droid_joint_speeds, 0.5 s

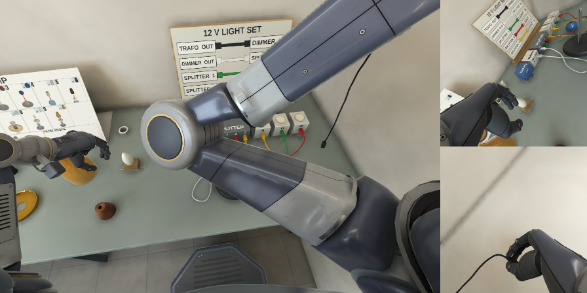R joints -46 94 35 119 -89 -57 -27, 401 -397 602, 39 -62 -68, 36 -58 73, 6, tips 15 35 124, 24 55 125, 7 57 126, -10 42 56, -22 42 51. L joints 80 39 -63 108 60 -89 -27, 431 304 182, -1 0 -100, -84 54 1, 27, tips 14 -26 125, 23 -68 125, 6 -68 125, -10 -40 66, -21 -39 59. Torso joints 620. Base. Camera 103 -9 689, 54 -8 -84, -14 -99 0

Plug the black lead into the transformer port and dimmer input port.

[-0.34, -0.45, -0.28, -0.22, -0.47, -0.28, 0.78, 1.00, 0.000, 0.000, 0.000, 0.000, 0.000, 0.000, 0.000, 0.000, 0.000, 0.000, 0.000, 0.000, 0.000, 0.000, 0.000, 0.00, 0.00, 0.00, 0.00, 0.00, 0.00, 0.00, 0.71, 0.000, 0.000, 0.000, 0.000, 0.000, 0.000, 0.000, 0.000, 0.000, 0.000, 0.000, 0.000, 0.000, 0.000, 0.000, 0.001, 0.000, 0.000, 0.000]
